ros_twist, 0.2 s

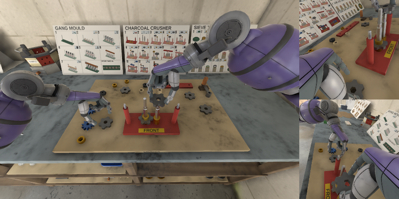R 433 -30 170, -30 18 -94, 50 87 0, 24, tips 15 20 124, 15 74 125, 6 45 63, -10 43 56. L 434 187 65, -22 -27 -94, -79 61 1, 34, tips 15 -13 124, 15 -80 125, 6 -43 74, -10 -40 66. Base. Head 0 45. Camera 186 0 408, 71 0 -71, 0 -100 0

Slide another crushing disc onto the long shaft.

right_twist: {linear: {x: 0.004, y: 0.001, z: -0.027}, angular: {x: 0.00, y: 0.04, z: -0.04}}
right_gripper: {position: 0.009}
right_thumb: {thumb_x: 0.000, thumb_y: 0.000, thumb_z: 0.000}
right_index: {index_x: 0.000, index_y: 0.000, index_z: 0.000}
right_middle: {middle_x: 0.000, middle_y: 0.000, middle_z: 0.000}
right_ring: {ring_x: 0.000, ring_y: 0.000, ring_z: 0.000}
left_twist: {linear: {x: 0.006, y: 0.000, z: -0.083}, angular: {x: -0.05, y: -0.05, z: 0.00}}
left_gripper: {position: 0.033}
left_thumb: {thumb_x: 0.000, thumb_y: 0.000, thumb_z: 0.000}
left_index: {index_x: 0.000, index_y: 0.008, index_z: 0.000}
left_middle: {middle_x: 0.000, middle_y: 0.000, middle_z: 0.000}
left_ring: {ring_x: 0.000, ring_y: 0.000, ring_z: 0.000}
cmd_vel: {linear: {x: 0.000, y: 0.000}, angular: {z: 0.00}}
head: {pan: 0.00, tilt: 0.00}
